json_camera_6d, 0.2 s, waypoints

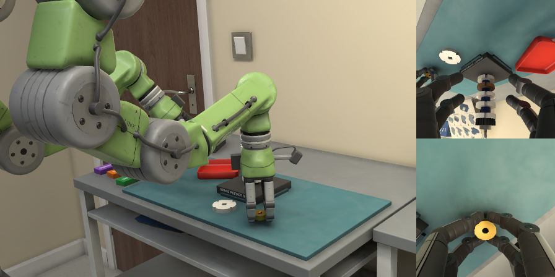R 108 159 1066, 7 96 26, -1 26 -97, 3, tips 19 -9 145, 18 10 146, -18 8 145, -18 -9 145. L -20 24 1221, 67 72 19, 2 -27 96, 65, tips 18 41 146, 18 -41 146, -18 -41 146, -18 41 146. Base. Camera 1353, -7 -96 -27
{"right": {"position": [0.108, 0.159, 1.066], "rotation": [0.997, -0.066, -0.030, -0.012, 0.261, -0.965], "gripper": 0.003, "thumb": [0.019, -0.009, 0.145], "index": [0.018, 0.010, 0.146], "middle": [-0.018, 0.008, 0.145], "ring": [-0.018, -0.009, 0.145]}, "left": {"position": [-0.020, 0.024, 1.221], "rotation": [-0.740, 0.644, 0.193, 0.018, -0.268, 0.963], "gripper": 0.065, "thumb": [0.018, 0.041, 0.146], "index": [0.018, -0.041, 0.146], "middle": [-0.018, -0.041, 0.146], "ring": [-0.018, 0.041, 0.146]}, "base": [0.000, 0.000, 0.000]}

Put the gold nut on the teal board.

{"right": {"position": [0.108, 0.163, 1.068], "rotation": [0.997, -0.073, -0.038, -0.018, 0.262, -0.965], "gripper": 0.000, "thumb": [0.018, 0.000, 0.141], "index": [0.020, -0.005, 0.139], "middle": [-0.016, -0.003, 0.140], "ring": [-0.016, 0.003, 0.140]}, "left": {"position": [-0.020, 0.024, 1.221], "rotation": [-0.739, 0.645, 0.194, 0.018, -0.269, 0.963], "gripper": 0.066, "thumb": [0.018, 0.041, 0.146], "index": [0.018, -0.041, 0.146], "middle": [-0.018, -0.041, 0.146], "ring": [-0.018, 0.041, 0.146]}, "base": [0.000, 0.000, 0.000]}
